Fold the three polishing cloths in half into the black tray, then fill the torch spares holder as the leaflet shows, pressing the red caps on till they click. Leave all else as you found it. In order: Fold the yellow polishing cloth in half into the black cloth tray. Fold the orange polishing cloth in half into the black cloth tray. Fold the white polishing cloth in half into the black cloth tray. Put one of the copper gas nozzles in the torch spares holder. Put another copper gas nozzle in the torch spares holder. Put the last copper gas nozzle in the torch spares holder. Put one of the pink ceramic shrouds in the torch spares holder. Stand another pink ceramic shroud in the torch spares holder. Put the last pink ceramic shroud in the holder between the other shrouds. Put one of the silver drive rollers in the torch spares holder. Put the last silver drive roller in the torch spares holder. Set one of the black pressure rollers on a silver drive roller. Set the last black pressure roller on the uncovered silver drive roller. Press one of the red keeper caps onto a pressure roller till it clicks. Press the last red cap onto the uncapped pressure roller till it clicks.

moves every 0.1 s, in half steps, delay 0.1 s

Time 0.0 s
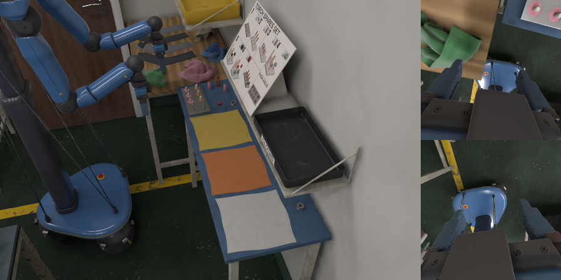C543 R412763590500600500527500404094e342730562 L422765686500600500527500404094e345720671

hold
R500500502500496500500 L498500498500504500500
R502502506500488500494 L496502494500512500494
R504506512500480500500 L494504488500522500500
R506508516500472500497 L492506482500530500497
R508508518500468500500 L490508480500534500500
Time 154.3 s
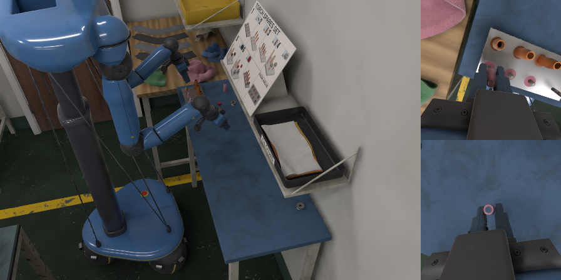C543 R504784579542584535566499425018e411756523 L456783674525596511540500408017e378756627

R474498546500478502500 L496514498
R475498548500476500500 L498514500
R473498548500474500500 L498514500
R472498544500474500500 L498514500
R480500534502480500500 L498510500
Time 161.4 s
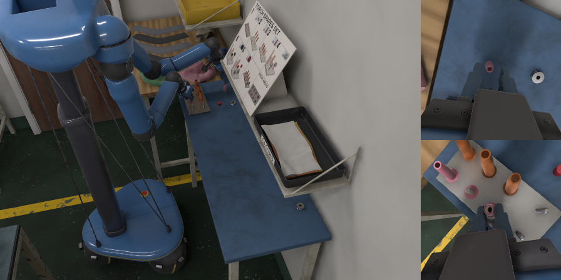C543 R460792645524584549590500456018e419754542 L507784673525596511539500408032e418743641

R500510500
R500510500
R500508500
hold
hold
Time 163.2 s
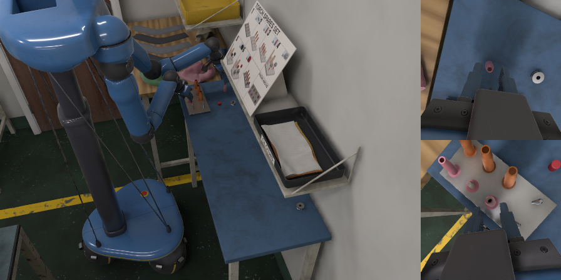C543 R458787641524584549590500456032e418754538 L507784673526596511539500408032e418743641

R539486432498510502503 L500502500
R549490423498514500500
R553492419498518500504 L500502500
R553496417498518500500 L500502500
R551498417498516500500
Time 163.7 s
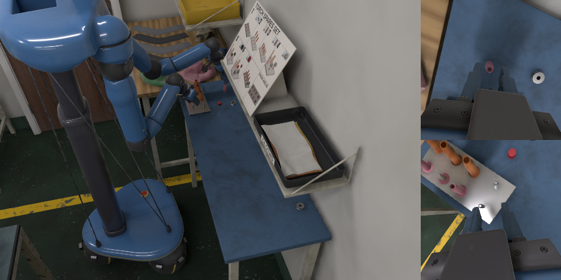C543 R469782621529585545584500446036e415755528 L507784673525596511539500408032e418743641

R547500421498516500500 L500502500
R543500424498516500500 L500504500
R543500424500518500503 L500504500
R543502424500518500500 L500504500
R543502422498518500500 L500504498
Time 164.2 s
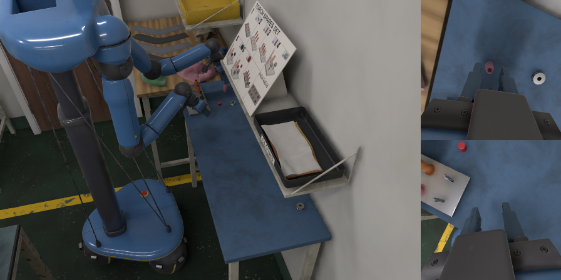C543 R482782600535585540575501434039e409755520 L507785673526596511539500408032e418743641

R543502422498518500500 L498504498
R541504422498518500500 L498506500
R541504422498518500500 L500506502
R541504422498518500503 L500506500
R541504422498518500500 L500506500
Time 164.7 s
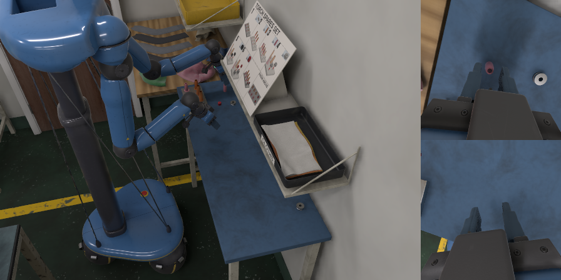C543 R493783578540586533563501422039e404755519 L507787673525596511539500408032e418743640

R541504422498518500500 L500506500
R543504422500518500500 L500506500
R543504420500518500500 L500506500
R531504440498514500500 L500506500
R514502472
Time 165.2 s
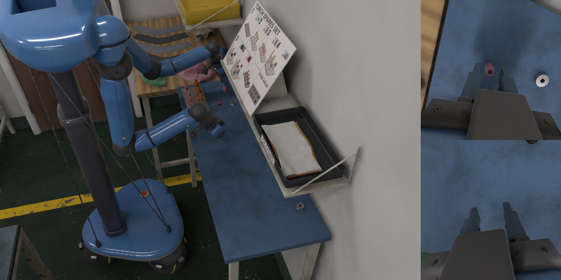C543 R505784556544586526549501413042e404755522 L507789673526596511539500408032e418744640

R504500494
hold
hold
hold
R518502468500508500503 L500502500
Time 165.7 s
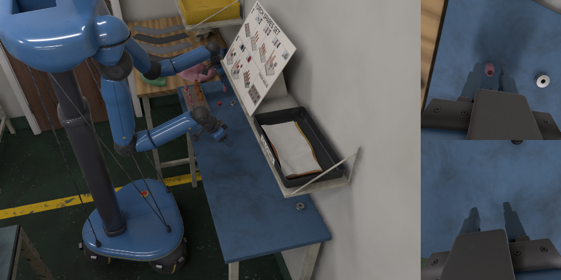C543 R507784552545586524546500411042e405755522 L507789673526596511539500408032e418744640

R535504434500516502500 L500506500
R543504420500518502500 L500508500
R543506422500518500500 L500508500
R543506424498518500500 L500508500
R543506426498516500500 L500508500
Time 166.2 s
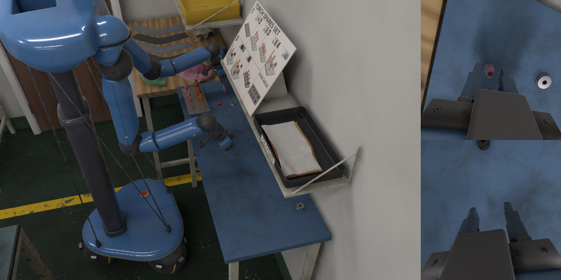C543 R515785536547586518535501406045e410756524 L507791673526596511539500408032e418744640

R545506426500516500500 L500508500
R545506426500516500500 L500508500
R545506426498516500500 L500508500
R545506428498514500500 L500506500
R547506429498514500500 L498506500
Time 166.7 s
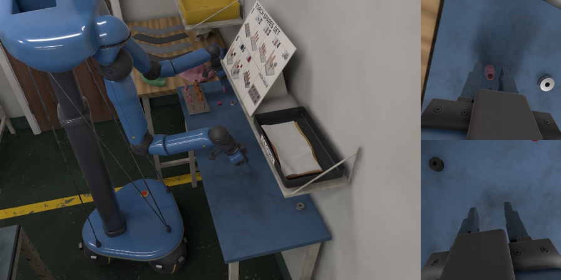C543 R528787516549587511520501402045e422755523 L507793673526596511539500408032e417744640

R547506429500514500500 L498508500
R549508427500514500500 L500508500
R551510427498514500500 L500508500
R555512425498514500500 L500508500
R557512425500514500500 L500510500
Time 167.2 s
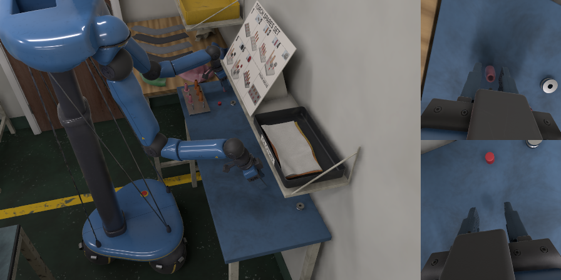C543 R541790496549587504508500400045e437752517 L507795674526596511539500408032e417744640

R559514431500512498500 L500508500
R561516439500510498500 L500508500
R563516449500508500500 L500508500
R566514459498506500500 L500508500
R570516475 L500506500
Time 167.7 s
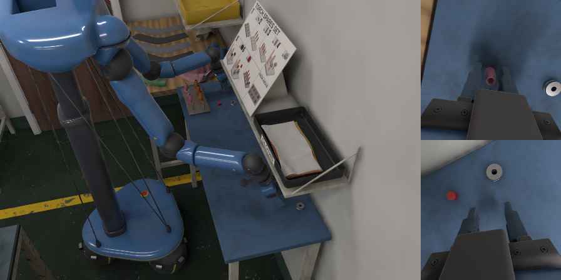C543 R558794478550587499497501400045e454744508 L507798673526596511539500408032e417744640

R572516489 L498504500
R560512499 L498504500
R542508504
R520504504
R506498502
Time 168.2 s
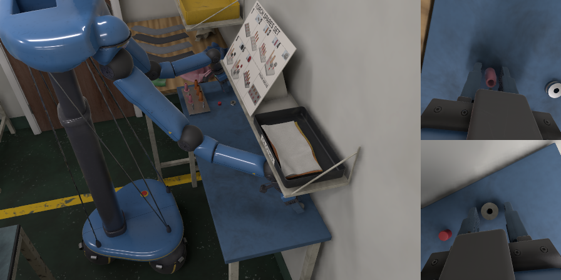C543 R574798474550587498496500400045e472730502 L507799673525596511539500408032e417744640

hold
hold
R500502502
R502506502500500500496 L500500500500500502496
R502504502
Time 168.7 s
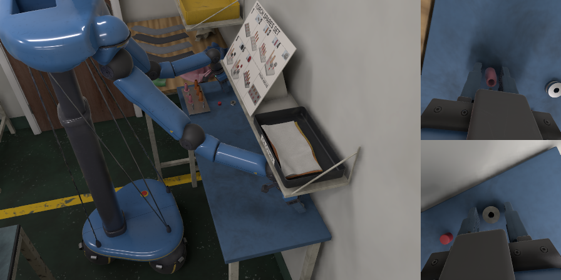C543 R575798474550587498496500400045e473730502 L507799673526596511539500408032e417744640

R500500502500500500496 L500500500500500500496
hold
R498500500500500500496 L500498500500500500496
R500500500500500500496
L500500500500500500496
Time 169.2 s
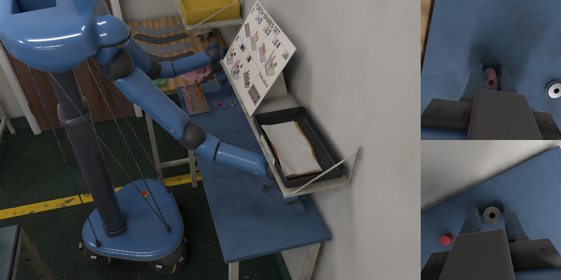C543 R575799475550587498496500400041e473729502 L507799674525596511539500408028e417744640

R500498500500500500496 L500500500500500500496
R498498500500500500496 L498500500500500500496
hold
R500500498500500500496 L500500500500500500496
L500498500
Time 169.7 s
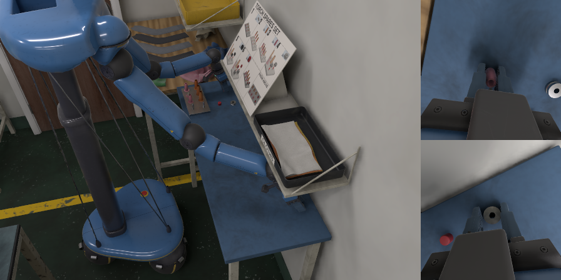C543 R575799475550587498496500400033e473729502 L507799674525596511539500408020e417744640

R500500500500500500496 L500498500500500500496
hold
R500500500500500500496 L500500500500500500496
R500500500500500500505 L500500500500500500505
hold
hold
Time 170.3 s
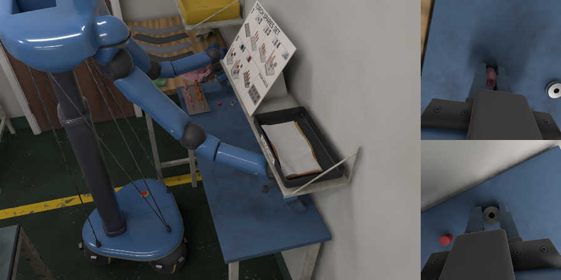C543 R576799474550587498496500400029e473729502 L507799674525596511539500408018e418744640

R492492500 L498482498
R480486500 L494462498
R458484502500498500500 L486446496
R436486509500494500500 L474440494500502498500
R424488517502490498500 L466446490500504498500
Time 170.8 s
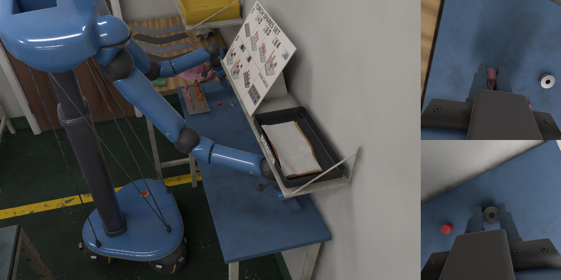C543 R569797475550587498497500400029e467735504 L505791673525596511539500408017e416744640

R422488525502486498500 L462460490500504500500
R428488533500484500500 L464470490500504500500
R434488543500486502500 L466478490
R437488551500486500500 L466482492
R439486557500484500500 L466486492500502502500
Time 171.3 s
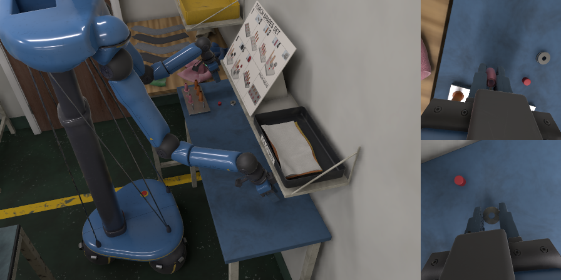C543 R549793484550587505509500400029e448747510 L495781670526596510536500407017e409748638

R441486561500484500500 L468488490
R445486563500484500500 L468492490
R449488563500482500500 L468494490
R451488563500482500500 L470496492
R453488567502482500500 L470498492500502500500
